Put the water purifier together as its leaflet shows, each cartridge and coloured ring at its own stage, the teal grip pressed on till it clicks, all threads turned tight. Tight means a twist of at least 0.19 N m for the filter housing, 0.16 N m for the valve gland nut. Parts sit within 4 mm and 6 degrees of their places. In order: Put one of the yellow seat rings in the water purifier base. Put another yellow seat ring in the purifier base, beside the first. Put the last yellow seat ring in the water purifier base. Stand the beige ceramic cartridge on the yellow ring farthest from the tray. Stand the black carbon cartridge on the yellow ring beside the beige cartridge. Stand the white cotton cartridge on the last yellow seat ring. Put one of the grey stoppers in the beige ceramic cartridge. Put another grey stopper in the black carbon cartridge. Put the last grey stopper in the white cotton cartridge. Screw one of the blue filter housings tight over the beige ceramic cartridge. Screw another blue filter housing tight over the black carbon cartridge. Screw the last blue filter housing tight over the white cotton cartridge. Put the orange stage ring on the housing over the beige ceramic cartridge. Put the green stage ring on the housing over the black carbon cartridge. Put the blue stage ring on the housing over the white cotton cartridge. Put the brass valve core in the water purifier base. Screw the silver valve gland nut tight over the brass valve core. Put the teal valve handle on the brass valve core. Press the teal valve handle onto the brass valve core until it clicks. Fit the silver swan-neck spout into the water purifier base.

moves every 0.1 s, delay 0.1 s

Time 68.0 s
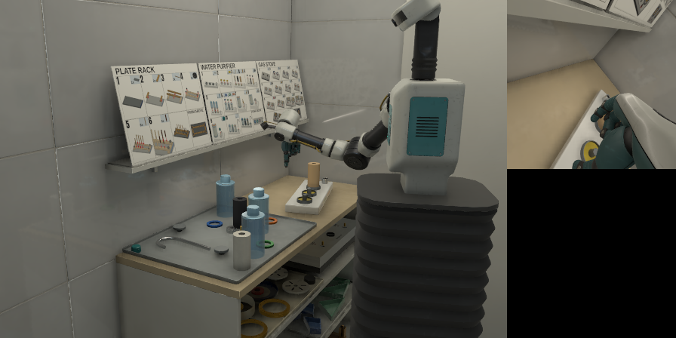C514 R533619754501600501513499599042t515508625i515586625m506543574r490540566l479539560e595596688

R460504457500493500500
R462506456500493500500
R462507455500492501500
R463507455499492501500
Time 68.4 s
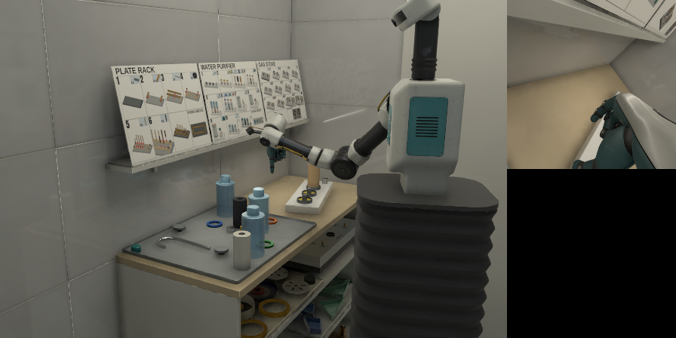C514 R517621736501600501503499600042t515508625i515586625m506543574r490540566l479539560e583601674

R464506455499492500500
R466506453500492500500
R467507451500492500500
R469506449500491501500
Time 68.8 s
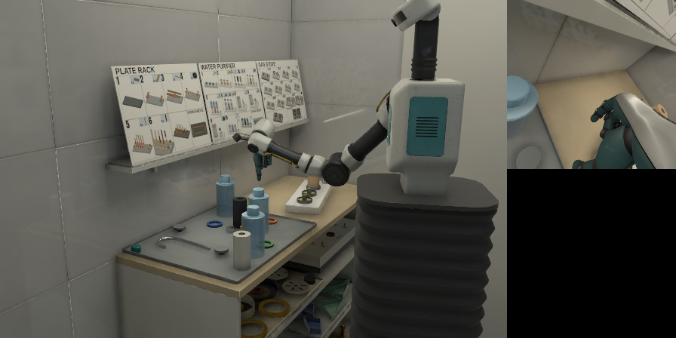C514 R503625718501600501492499600042t515508625i515586625m506543574r490540566l479539560e573603659

R472505449500491501500
R476505448500492501500
R478506447500492500500
R482508453500493500500
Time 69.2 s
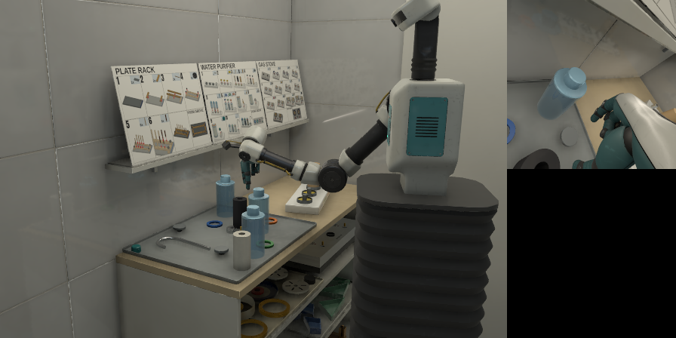C514 R493627697500600501481499598042t515508625i515586625m506543574r490540566l479539560e569605644

R486511463499495500500
R492510478499497500500
R497505490
hold
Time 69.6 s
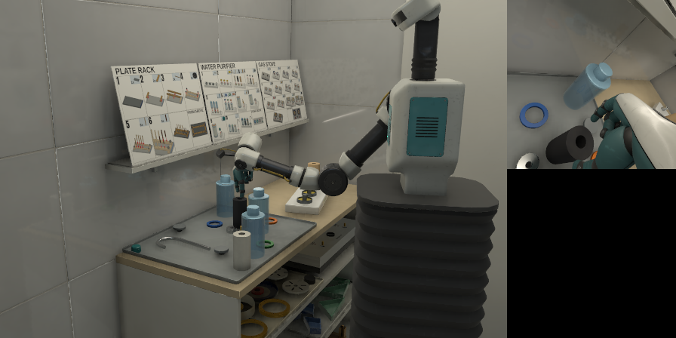C514 R489631687501600500475500597042t515508625i515586625m506543574r490540566l479539560e568605637

R501498499500500501500
hold
hold
hold
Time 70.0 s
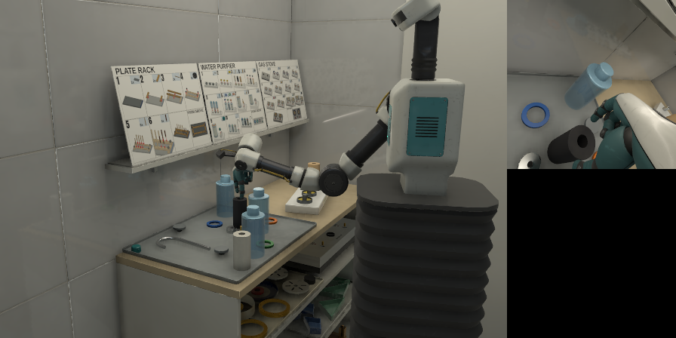C514 R489631687500600500475500597042t515508625i515586625m506543574r490540566l479539560e568605637

hold
R501498500
hold
R501498500
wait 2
R501506499
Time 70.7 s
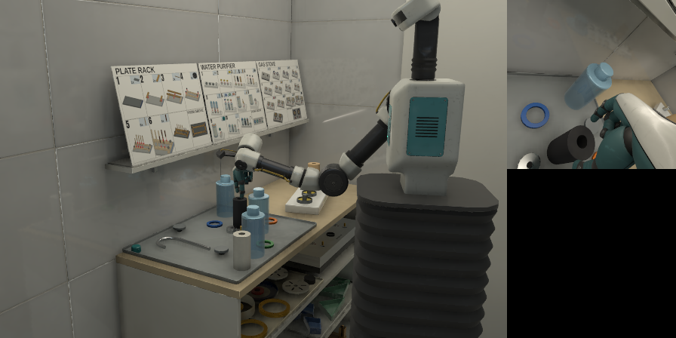C514 R489631687500600500475500597042t515508625i515586625m506543574r490540566l479539560e568605637

R502513499
R502516499
R501513499
R501510499
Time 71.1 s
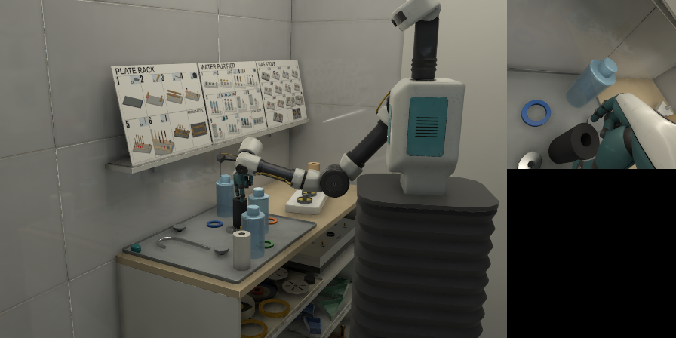C514 R489637687500600500475500597042t515508625i515586625m506543574r490540566l479539560e569607637

R501508499
R501505499
hold
hold
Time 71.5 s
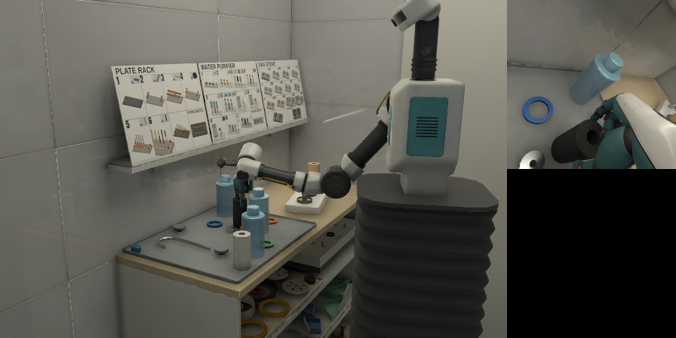C514 R489640688500600500475500597042t515508625i515586625m506543574r490540566l479539560e570607637

Rt500505500i500494500
Rt500511500i500488500
Ri500488500
Rt500510500i500495500
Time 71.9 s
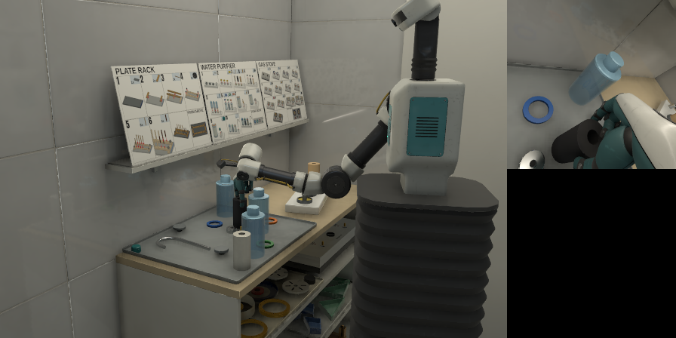C514 R489640688500600500475500597032t515514625i515578626m506543574r490540566l479539560e570607637

Rt500501499
Rt500507499i501491499m500500498r500500498l500501498
Rt501512498i502484497m500500497r500500497l501500497
Rt501514498i502484497m500500497
Rt501517498i501483497m500500497r500500497l501500497
Rm500500497r500500497
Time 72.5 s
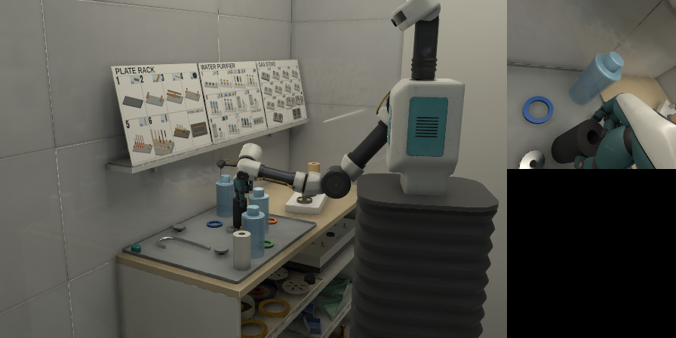C514 R489640688500600500475500597031t515514624i516576625m506543571r490540563l479539557e570607637

Rm500500497l500500498
Rm500500497r500500497l500500498
hold
Rt501517497m500500497r500501497l500501498
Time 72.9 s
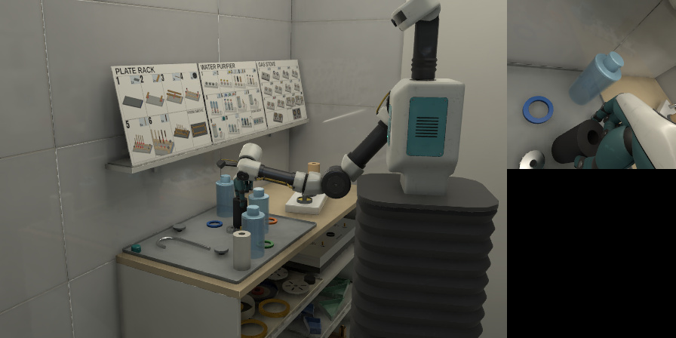C514 R489640687500600500475500597031t515514625i514576625m506544567r490540560l479539554e570607637

R501493499
R501483499m500500497r500501498l500501498
R501471501
R503461506500502500500
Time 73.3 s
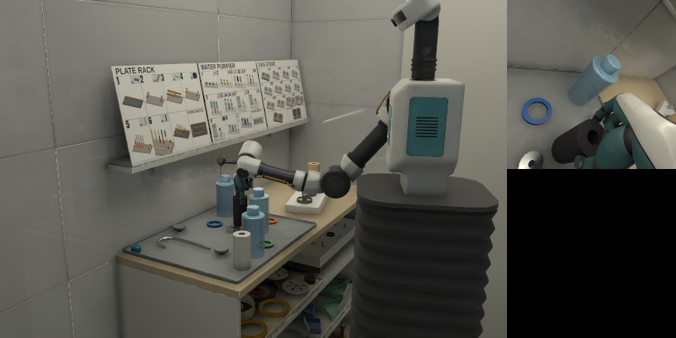C514 R489635688500600500475500597030t515515624i514576625m506544564r490541557l478540552e569606637

R507461518501505500500m500501499r500501499l500501499
R512472533500509500500
R518486545500511499500
R523497550500512499500r500501499l500501500
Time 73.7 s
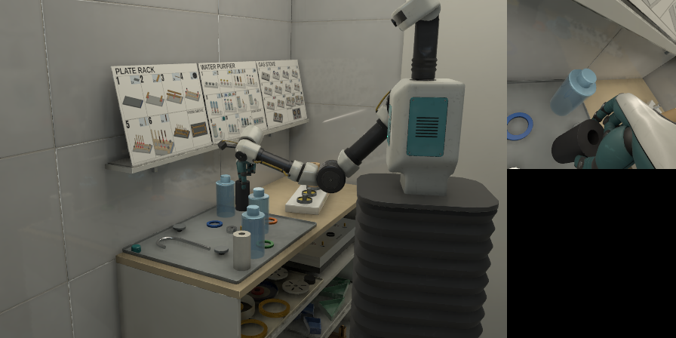C514 R493624699500600500486500599031t515515624i514576625m506544563r490542556l478541551e567603646

R529501548500511500500
R535501544500509500500
R539496540501507500500
R542494537501506500500
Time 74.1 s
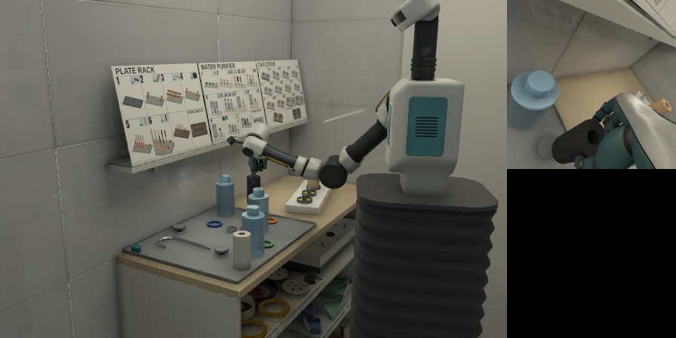C514 R506625718500600500499500600031t515515624i514576625m506544563r490543556l478542551e575604660

R544493535500506500500
R546492535500506500500
R545491534500506500500
R546491533500506500500
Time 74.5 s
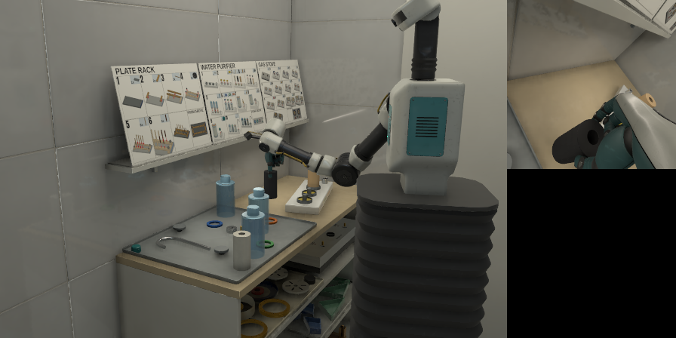C514 R523623733500600500507500600031t515515624i514576625m506544563r490543556l478542551e589605674

R546491532500507500500
R546490533500508499500
R545489534500510499500
R545489534500511500500
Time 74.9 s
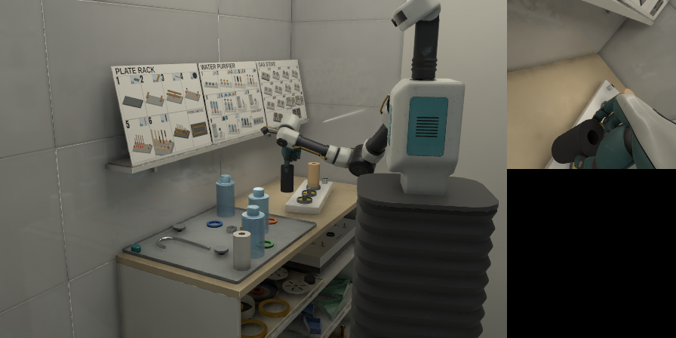C514 R541620747500600500518500598031t515515624i514576625m506544563r490543556l478542551e606598690

R545490533501512500500
R544491533501513500500t500516498i503483497m500501500
R539494529500513500500
R530499523500510500500
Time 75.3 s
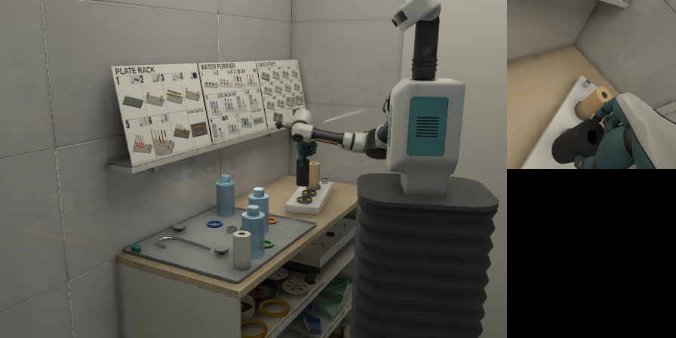C514 R558618761500600500534500594031t515515624i516576626m506545563r490543556l478542551e623583702

R519502514500506500500
hold
R502499500
hold
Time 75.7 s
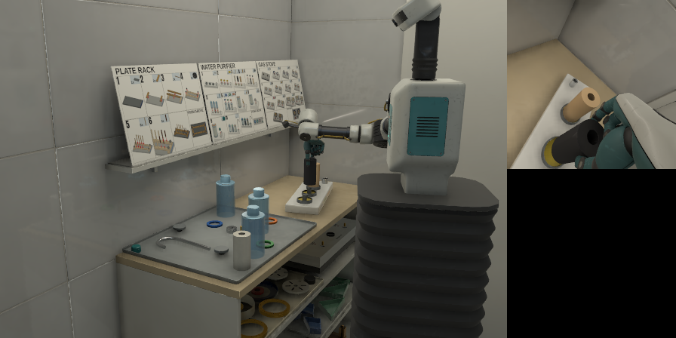C514 R563619764500600500539500592031t514515624i516576626m506545563r490543556l478542551e626578705

hold
R500505499
R500512498
R500517498
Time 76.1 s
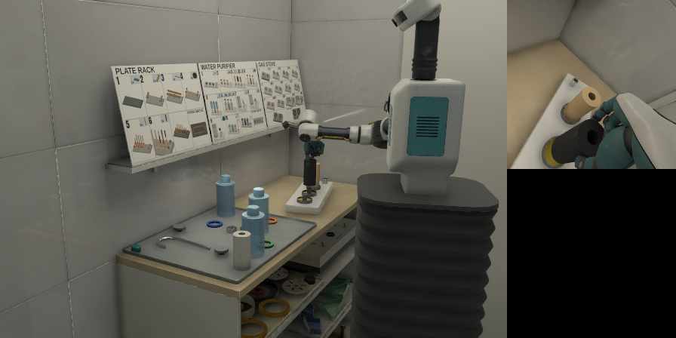C514 R563622764500600500539500592032t514515624i516576626m506545563r490543556l478542551e626581703

R500516499t502517498i501483497
R500515499
R500512498
R501507498
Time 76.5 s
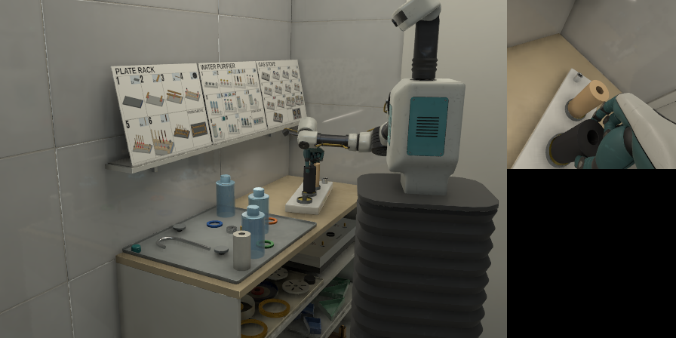C514 R563629764500600500539500592031t515515625i516576626m506545563r490543556l478542551e624586701

hold
hold
R500498499
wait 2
Rt501508499i500491499
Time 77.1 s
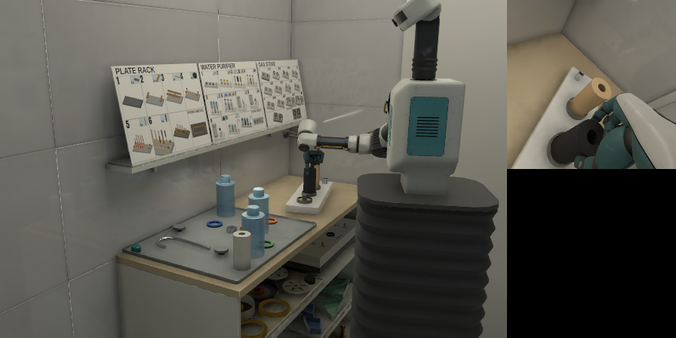C514 R563630764500600500539500592031t515515625i516576626m506545563r490543556l478542551e624586700

Rt501500500i500499500
Rt500498500i500502500
Rt500496500i501504500
Rt499493500i500508500m500499503r500499502l500499501
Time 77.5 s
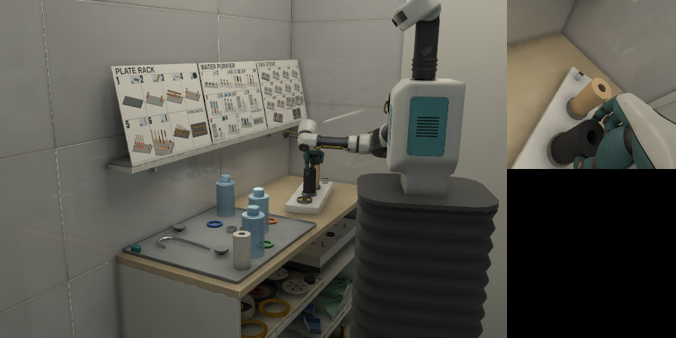C514 R563630764500600500539500592035t515512625i515579626m506545563r490543556l478542551e624586700

Ri500508500m500499506r500497503l501498505
Rt500497500i500505500r500498506l500499503
Rt500501500m500500506r500499504l501498506
R500492499m500500505r500500503
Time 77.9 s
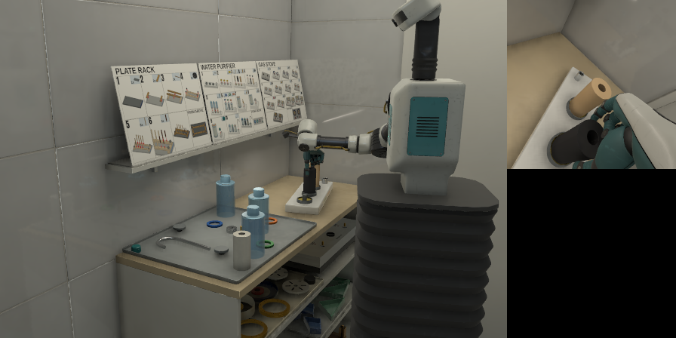C514 R563630764500600500539500592043t515507625i516586626m506544569r490540561l478540555e624586700

R500481499i499499500m500499505r500500502
R494473495500497500500r500500502l500500502
R483471487500491500500r500500502l500500502
R473476480500485500500r500500502
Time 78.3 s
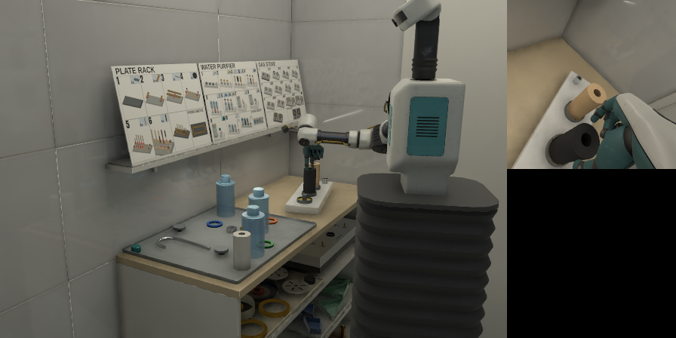C514 R560621763500600500535500594041t515508625i515585626m506543574r490540564l478539559e625582703

R467483476500482500500r500500502
R466490474500481500500r500500502
R467492472500481500500
R469492471500481500500
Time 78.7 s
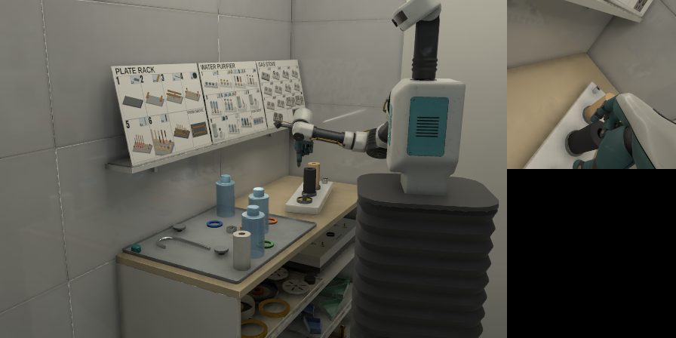C514 R547617753500600500510500600041t515508625i515585626m506543574r490540566l478539560e618589699

R471492470500481500500
R475493472500483500500
R481494477500487500500
R488496484500492500500
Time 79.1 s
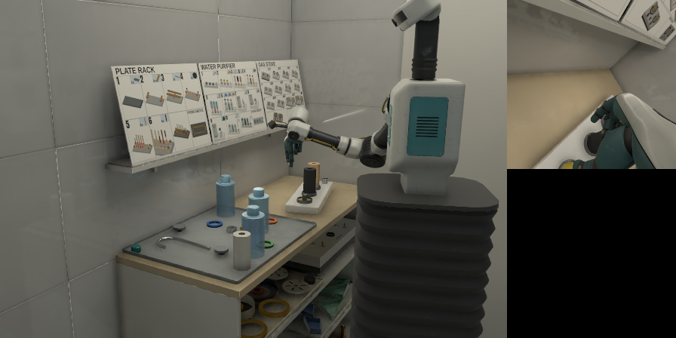C514 R537614742500600500487500599041t515508625i515585626m506543574r490540566l478539560e613595694

hold
R499498497
hold
R500498499
hold
B499501506
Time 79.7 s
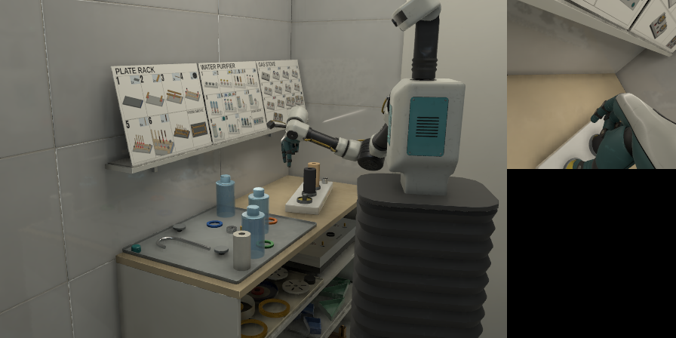C514 R536614740500600500484500599041t515508625i515585626m506543574r490540566l478539560e612596693

B496503517
R500498498500499500500 B493505530
B491507542
B489509553
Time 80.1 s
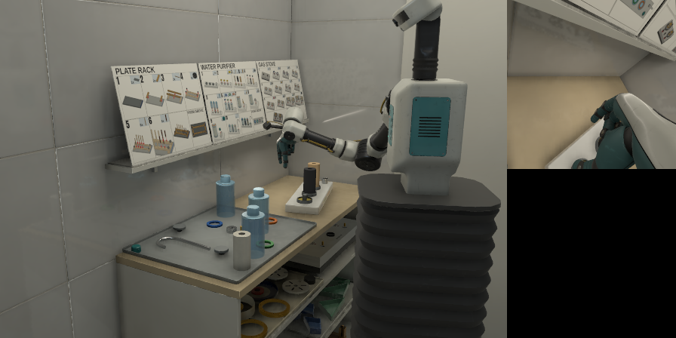C514 R528614734500600500477500597041t515508625i515585626m506543574r490540566l478539560e605596690

B486511562
B484511569
B483512576
R502498500 B483513579
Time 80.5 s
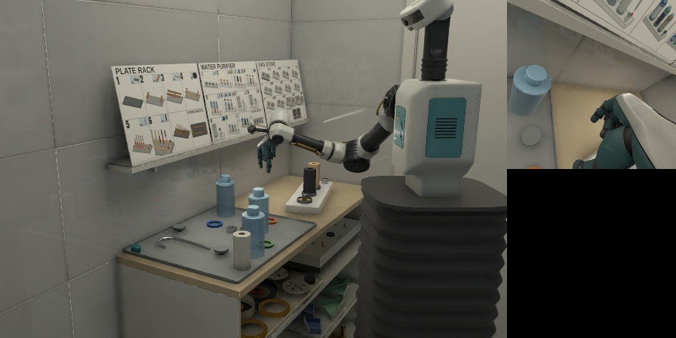C514 R507614709500600500459500591041t515508625i515585626m506543574r490540566l478539560e591596680

B482513580
B482513579
B483512576
B484511571
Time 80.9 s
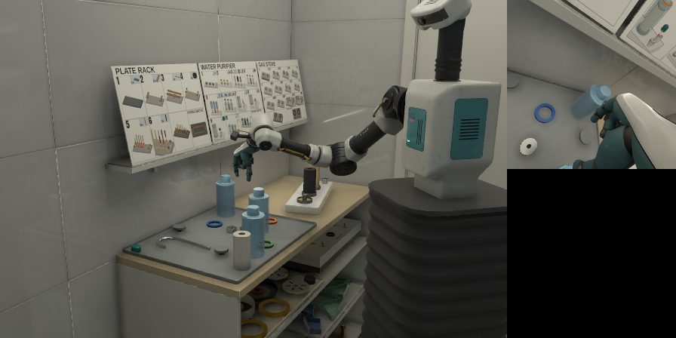C514 R488614675500600500439500580041t515508625i515585626m506543574r490540566l478539560e576595666

B486510564
B488509554
B490508545
B493506533
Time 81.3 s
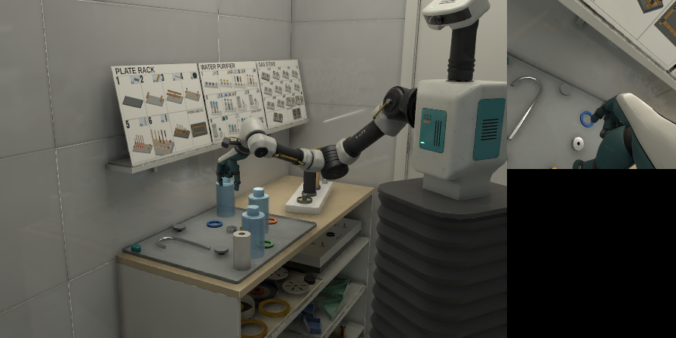C514 R479614646500600500426500567041t515508625i515585626m506543574r490540566l478539560e568595654

B496503521
hold
hold
hold
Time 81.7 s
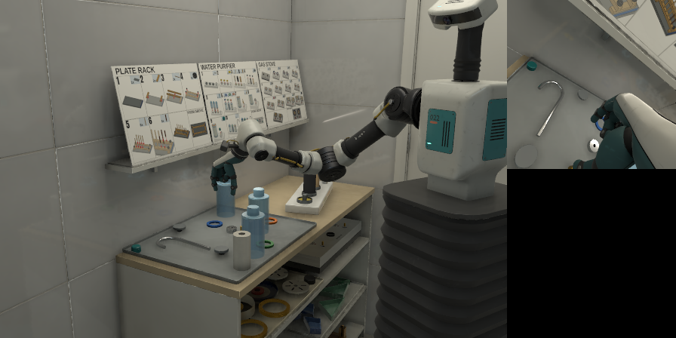C514 R477614637500600500423500564041t515508625i515585626m506543574r490540566l478539560e566595651

hold
hold
R503500489500496500500
R504504480500491500500
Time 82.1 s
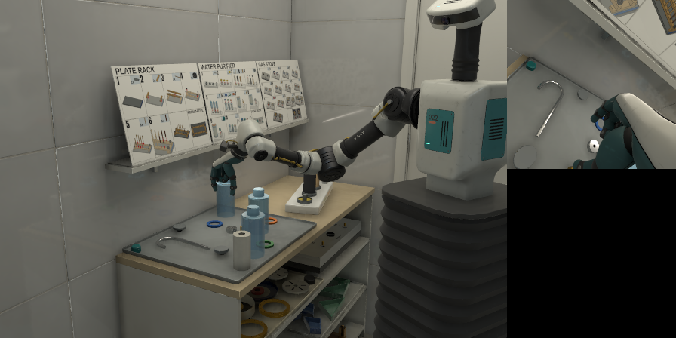C514 R477614637500600500423500563041t515508625i515585626m506543574r490540566l478539560e566596651

R506508469500486500500
R509511462500483500500
R511512458500481500500
R513513458500480500500
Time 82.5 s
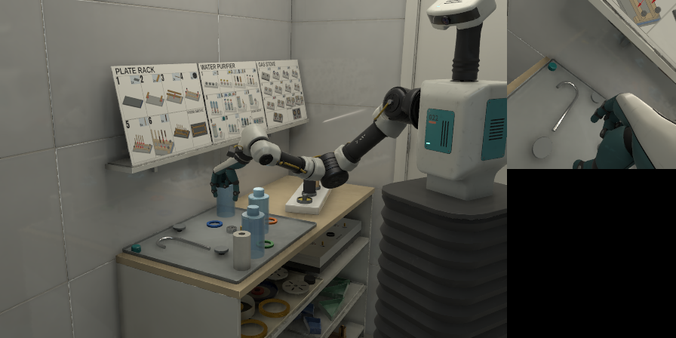C514 R480618625500600500412500547041t515508625i515585626m506543574r490540566l478539560e570603644

R516513458500480500500
R519513459500480500500
R521514459500480500500
R521516461499481500500
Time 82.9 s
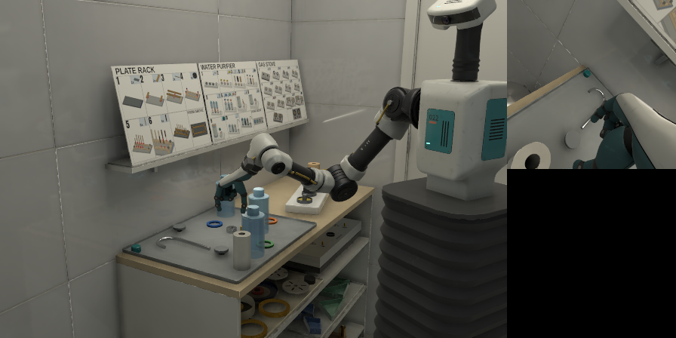C514 R486624609500600501402500521041t515508625i515585626m506543574r490540566l478539560e576611635

R518516468499485500500
R513515478500490500500
R507510488500495500500
hold
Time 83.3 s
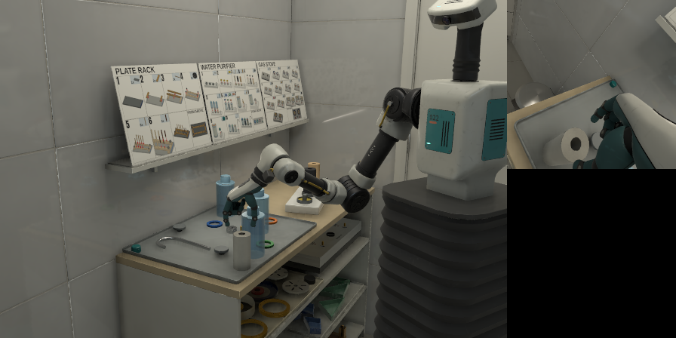C514 R493630597500600501400500502041t515508625i515585626m506543574r490540566l478539560e583616628

hold
hold
hold
hold
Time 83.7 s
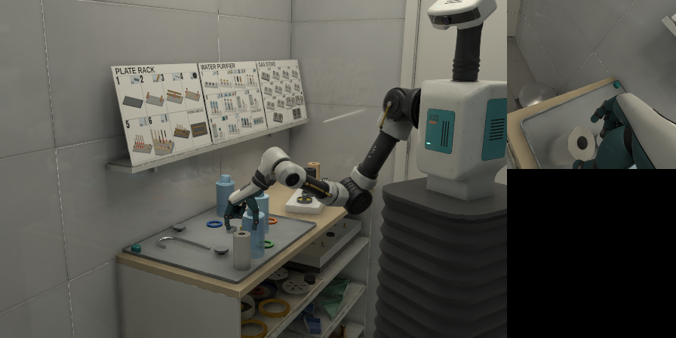C514 R493631597500600500400500502041t515508625i515585626m506543574r490540566l478539560e583616628

hold
hold
R500498498
hold
R501499499
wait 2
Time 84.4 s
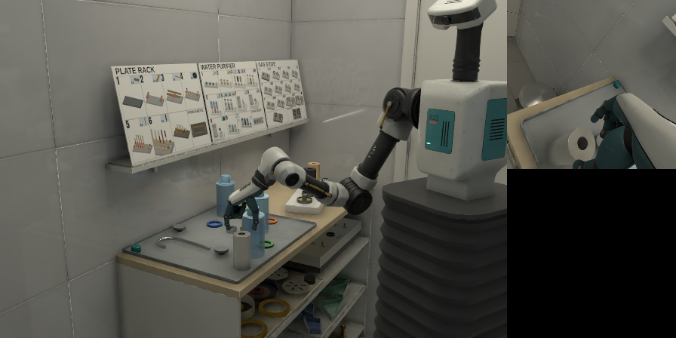C514 R493631597500600500400500502041t515508625i515585626m506543574r490540566l478539560e583617628

R502503501500499501500
R502509502
R502514502
R501515500
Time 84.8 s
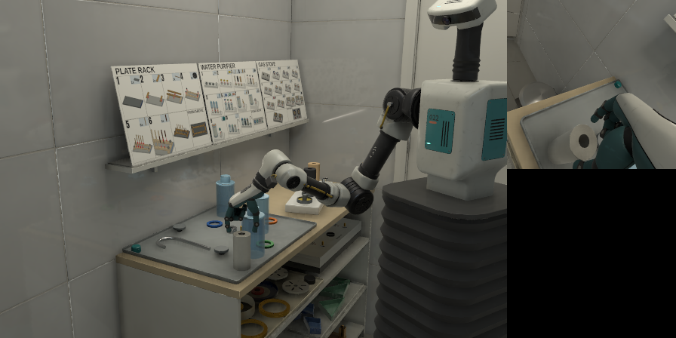C514 R493634598499600500400499501041t515508625i515585626m506543574r490540566l478539560e585617630

R501515499
R501512499
R501506499
hold
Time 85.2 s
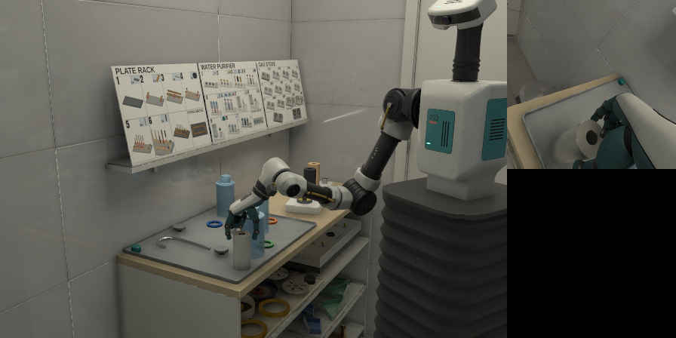C514 R493640598500600500400500501041t515508625i515585626m506543574r490540566l478539560e587618629

hold
Rt500504500i500496500
Rt500510500i500490500
Rt500510500i500489500
Rt500510500i500493500
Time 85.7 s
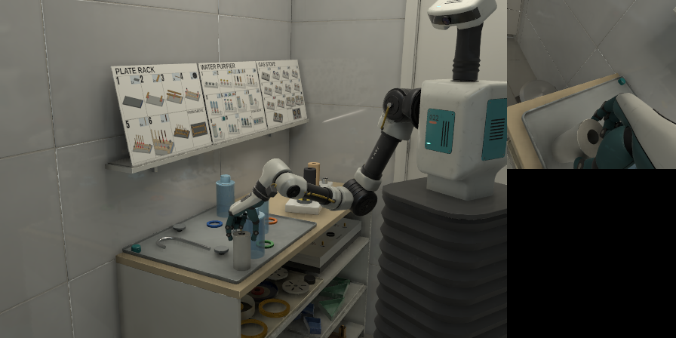C514 R493640598499600500400499501033t515514625i514579626m506543574r490540566l478539560e587618629

Rt500501499i501496499
Rt501507499i502490499m500500498r500500498l501500498
Rt501513498i502484497m500500497r500500497
Rt501515498m500500497l501500497
Rt501518497i501483497m500500497r500500497l501500497
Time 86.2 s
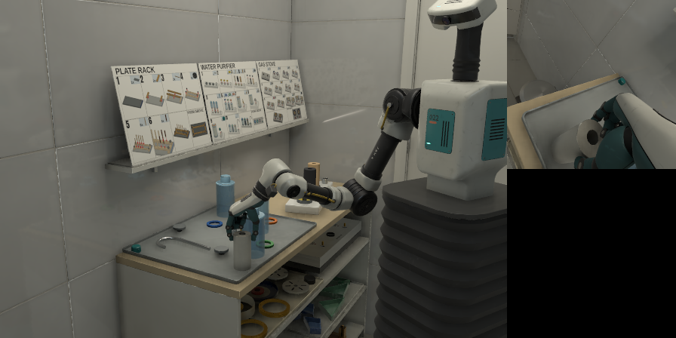C514 R493640598500600500400500501032t515513624i515577625m506543572r490540564l479539558e587618629

Rm500500497r500500497
Rm500500497l500500498
Rt501517498m500500497r500500497l500500498
hold
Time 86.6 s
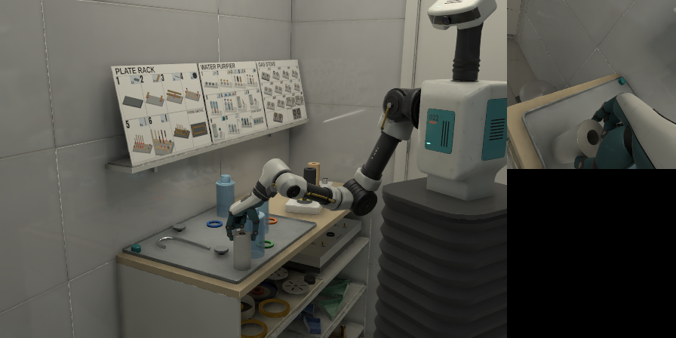C514 R493640598499600500400499501032t515514624i515577625m506543568r491540561l479539555e587618629

Rm500500497r500500497l500501498
R501494499
R501486499m500500497r499501498l500501498
R500475499
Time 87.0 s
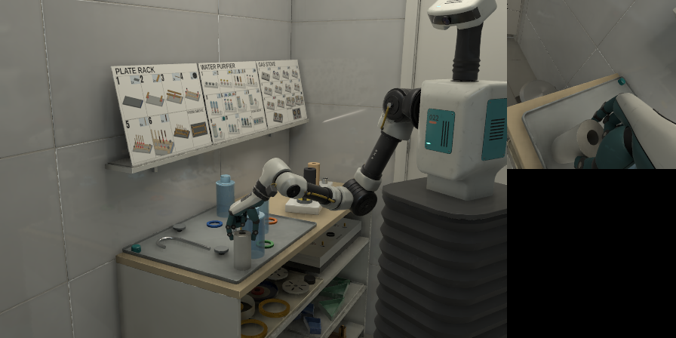C514 R493638597499600500400499501032t515514624i515577625m506543565r490540558l479540553e586618629

R500465499
R500456499m500501499r500501499l500501499
R501451499500499500500
R500447499
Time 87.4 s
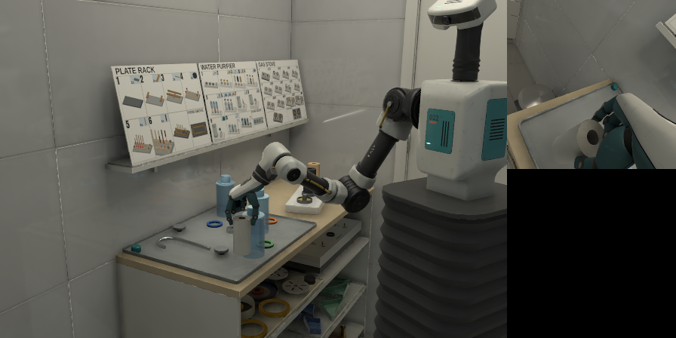C514 R493623597499600500400499501032t515514624i515577625m506544563r490541557l478541551e579614630

R499445499500498499500m500501499r500502499l500501499
R497446498500495499500
R496447498500492500500
R496454498500492500500
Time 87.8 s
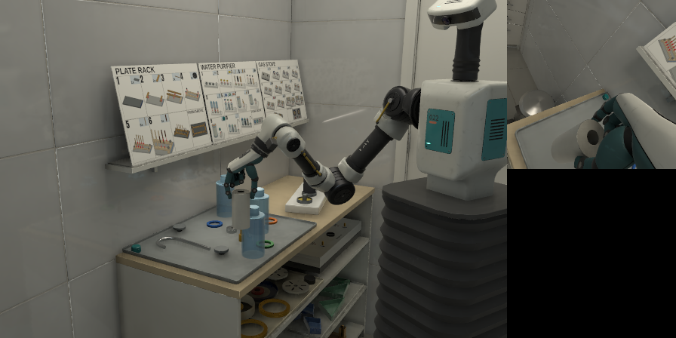C514 R492602597500600500400500494033t515514624i515577625m506545562r490543556l478542551e566606632

R497463498500494500500
R499475499
R500487499
R501495499500499500500
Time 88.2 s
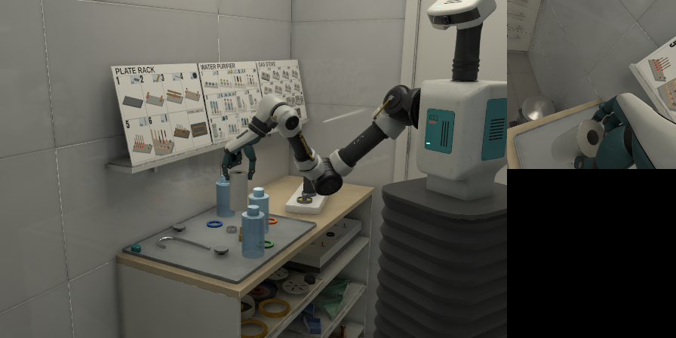C514 R491591597500600500401500489033t515514624i515577625m506545562r490543556l478542550e560601632

hold
hold
hold
B499497494
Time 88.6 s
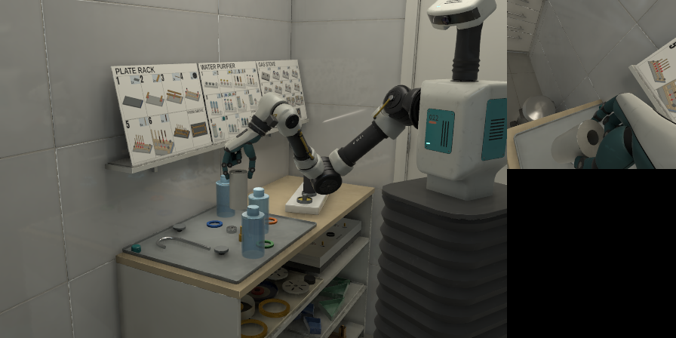C514 R491591597500600500401500488033t515514624i515577625m506545562r490543556l478542550e560601633

B496492483
B493486470
B490480458
B488474448
